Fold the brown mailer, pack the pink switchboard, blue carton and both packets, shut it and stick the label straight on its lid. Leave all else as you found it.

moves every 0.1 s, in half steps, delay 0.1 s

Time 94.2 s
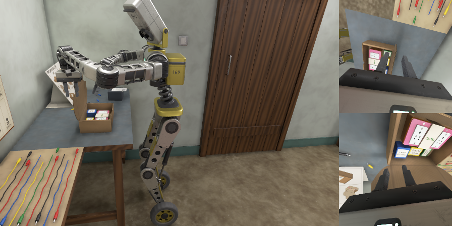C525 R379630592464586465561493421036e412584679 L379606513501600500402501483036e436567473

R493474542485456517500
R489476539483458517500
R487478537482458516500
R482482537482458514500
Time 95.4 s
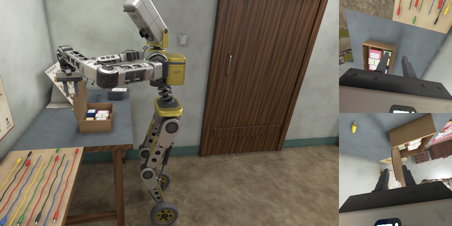C525 R363621614510549413599497510036e425585692 L379606513501600500402501483036e436567473

R491500506494490502500
hold
hold
R505504468 L501526502500498500500
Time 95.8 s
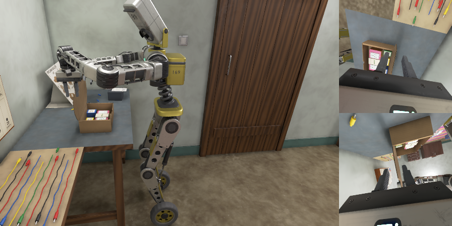C525 R361621615517545412598499518036e420588686 L379606513501600500402501483036e436567473

R511508435502502499500 L501552504
R512508422 L501560504500498500500
R513508428500500500464 L501554504500498500464
R509506458 L501532502
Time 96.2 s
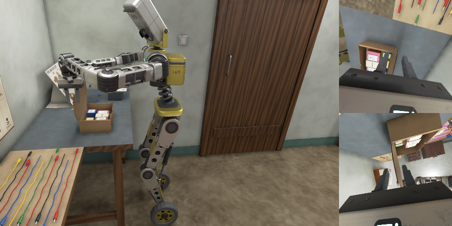C525 R363622602516545412598499518035e418590684 L379616513501600500402501481036e437571472

L500510500
hold
hold
R500500500e499488503
Re495478504
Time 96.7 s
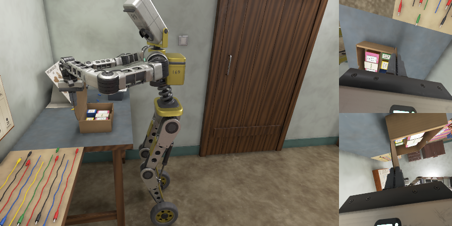C525 R364623598516545412598499518002e417591682 L379619513501600500402501481002e437573472

hold
R502498499500512500500e511488517 L503500503502488499500
R506498500502530499500 L508500503500470500500
R510500498501540502500 L511500506501460502500
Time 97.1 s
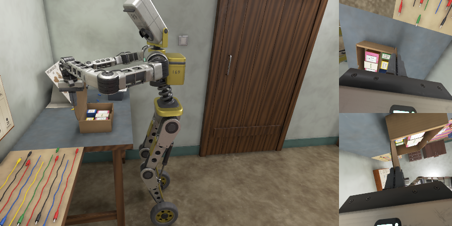C525 R364623598513545412599499514002e418588684 L380619514501600500403501477002e437573472

R512500497500542504500 L514500507500456504500
R514502497498542507500 L515502511501456508500e511496489
R516504496498542512500 L518504512500456511500
R516504496497536510500e527472526 L516504513500464511500
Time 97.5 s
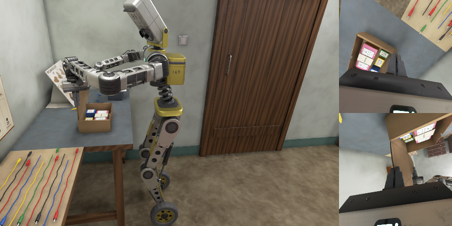C525 R366623598483544412598502482002e428585694 L383619515498600499414498449002e439573470

R509504496498524507500e509472512 L510504509501476508500
R503504497500514504500e500478504 L505504507502482506500
R501504497500512504500 L505502507502484506500
R506498489495510504500e486466497 L504504505502486506500
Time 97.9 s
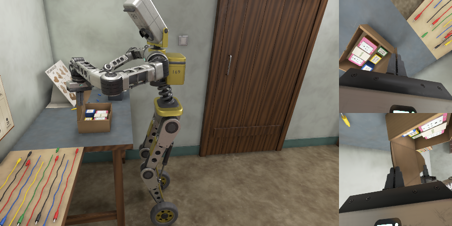C525 R369623598463541417592506462002e432579698 L386620517493600498427494432002e442573468

R506498489495512504500e478454494 L502504506502486506500
R505502491496520506500e471450486 L506504509501478508500
R509504490495532510500e466464479 L510506513503468512500
R513506490494538511500e464486475 L514508518503462514500
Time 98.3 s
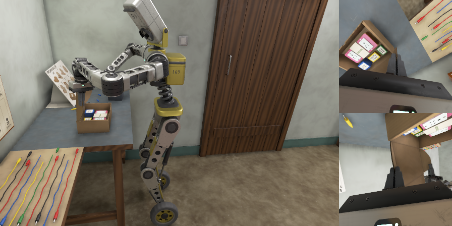C525 R370624597452538421587508451002e428570697 L387620518489599498436491423002e443574467

R513508489492540512500e460512469 L512510519506460515500
R510508487490540513500e460540464 L510512520507458517500
R509508486490540513500e464566458 L510512520508458516500
R509510486489540511500e465576449 L508512520508458516500
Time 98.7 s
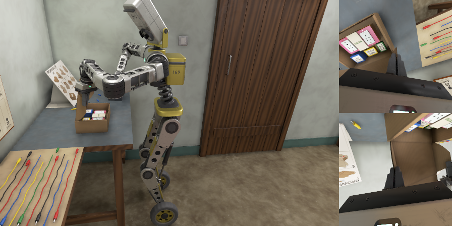C525 R374625595426528438566511426002e420572690 L390622522480598496463488408002e444576467

R509510484487540511500 L506514521509458518500
R507510484487540511500 L502514521511460517500
R504510483485540510500 L499514520513460516500
R504510483483540511500 L499514520514460518500
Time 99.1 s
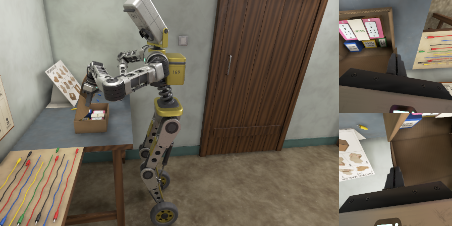C525 R376627592409516462539507408002e412589677 L392624526470595494495492400002e444579467

R507508484483538511500e508588428 L502514521514460518500
R508508488485530510500e525580449 L505514517511468517500
R509510496492516512500e525552475 L506514510506484515500
R509508501496504512500e519528495 L508514503501496514500
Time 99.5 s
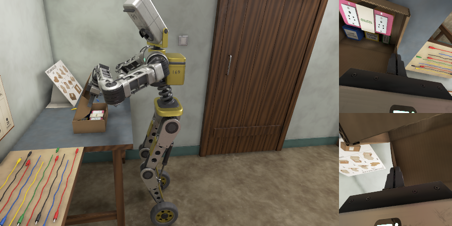C525 R377630588401504488512497401002e413607662 L392627531460591492523502403002e443583469

R507508502498500512500e515520500 L509514501499498513500
R507508502499500509500e513516499 L507510502499500509520
L504506500500500504500
hold
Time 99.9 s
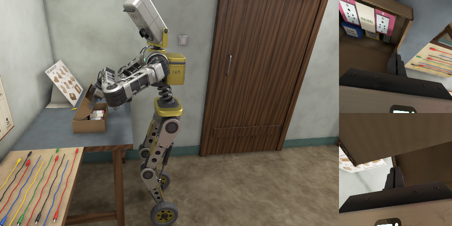C525 R379632589401495490511496401002e416612661 L394629531452587491525504403011e445586468

hold
L513502499498504501500
L540508499496510500500
L548502481496520495500
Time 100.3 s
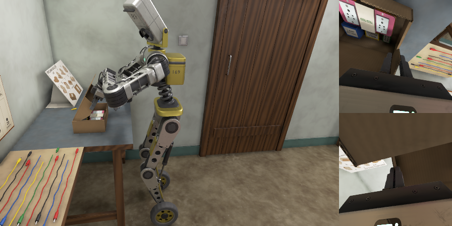C525 R379632589401495490511496401002e417612661 L395630532451587491524504403022e445586468

L530484445497534488500
L511466425498544484500
L501456426499548486500
L492454441499546486500
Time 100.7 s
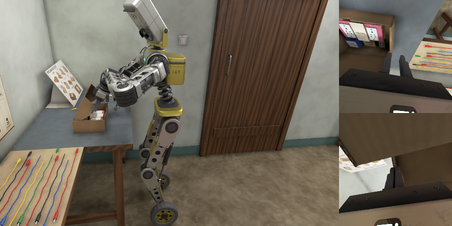C525 R379632589401495490511496401002e417612661 L402627522456590500501500400022e460579458

L484452459494546485500
L476452477492548486540
L471450492492548486540
L468448500491546488539
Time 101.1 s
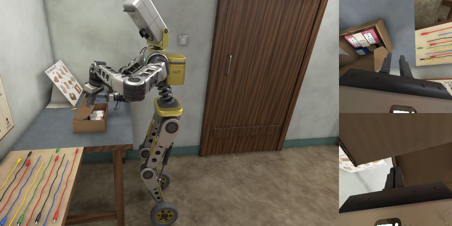C525 R379632589401495490511496401002e417612661 L399616512468594511466499406031e466573455

Re499500498 L467448504491546488500e446476521
L468448506490546487500
L466448507489548487500
L467454515489548489500
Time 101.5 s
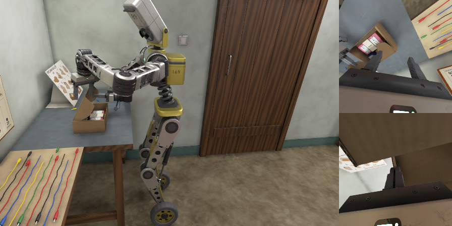C525 R379632589401495490511496401002e416612661 L392605513482598513435499424070e455568459

L471462529489546489500
L472472548488546492500
L475482568487546494500
L477492582485544495500e437468568
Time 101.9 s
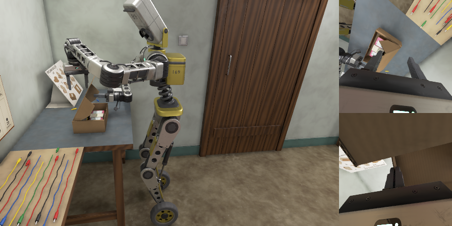C525 R379632589401495490511496401002e416612661 L385596519495599510412500452070e440563469

L477498595486540497500e438462578
L478504601490530497500e444472582
L479510605496516500500e449488584
L493518587e466504561
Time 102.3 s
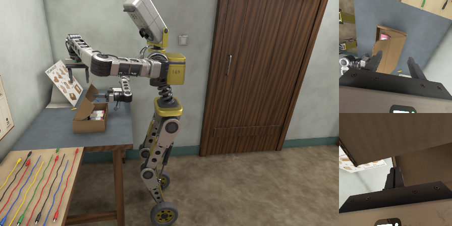C525 R379632589401495490511496401002e416612661 L380595539500600500402500480070e426557486

L521530548e490512517
L541542516
L541550505
L534556504
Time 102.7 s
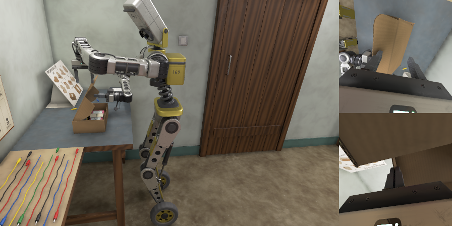C525 R380632589401495489511496401002e416612661 L383601552499600500402499482069e423559492

L529558503
L522556502
L506554500
L492552497499500498482
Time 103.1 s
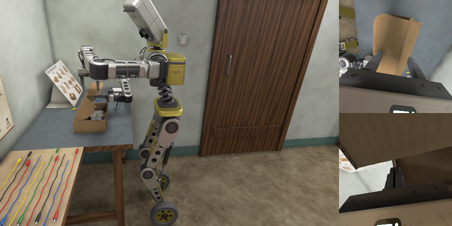C525 R380632588401494489511495401002e417613661 L389612553499600500402499482069e423565490

L478544494
R498498501500502500500 L478532494
L490524495
hold
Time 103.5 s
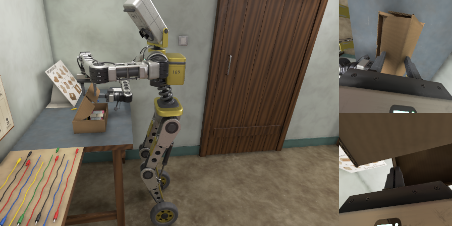C525 R379632589401495489511496401002e416612661 L386619552500600500402500482052e423569491

hold
L499508496
hold
hold
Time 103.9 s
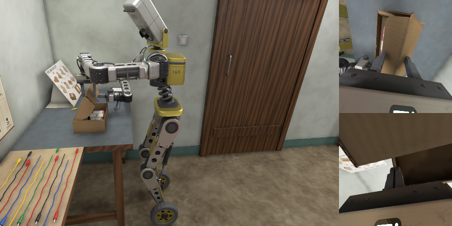C525 R379632589401495490511495401002e417612661 L385620552500600500402500482052e423569491

hold
hold
R499496498
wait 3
R500496500501500502524
hold
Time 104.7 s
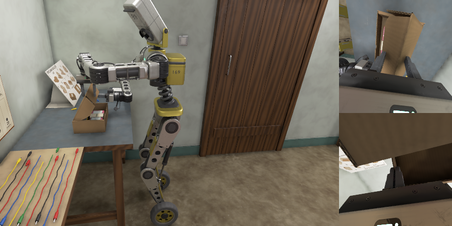C525 R379632589401495490511495401005e416612661 L385620552500600500402500482052e423569491

R500502500500500500500
hold
R512504504502490499500
R539504512504472500500
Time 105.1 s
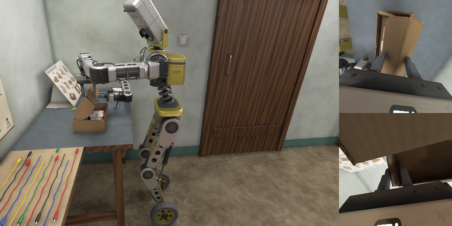C525 R380631589401495489512495401026e416612661 L386620552500600500402500482052e423569491

R556504523505460502500
R550504528505464502500
R528504545503472501500e520450572 L506514500500500506500
R505502578497480499500e534432587 L522532502498500516500
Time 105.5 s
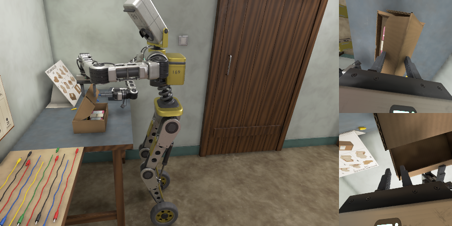C525 R390632594407495464537499407026e420606674 L386621552500600500402500482052e423569491

R499502601485488495500e559434595 L534548504494498524504
R514502602470496488500e579454585 L536558503494498528500
R532504593459500484500 L529560503494500528500
R539504583456502481500 L524556501494500524500
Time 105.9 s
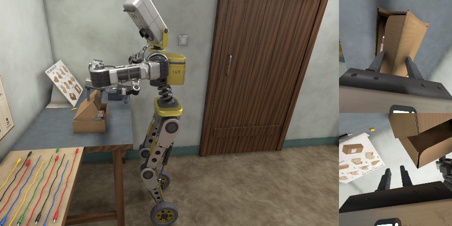C525 R393632615410494458543482411026e432593694 L392630554480598497404480482058e425572487

R540504579454502482500 L518552502495500521505
R542504578452504482500e554472533 L515550500497500519500e503522501
R542506578451504480500 L513540501497500514497
R541506576451504480500 L506522500498500507500
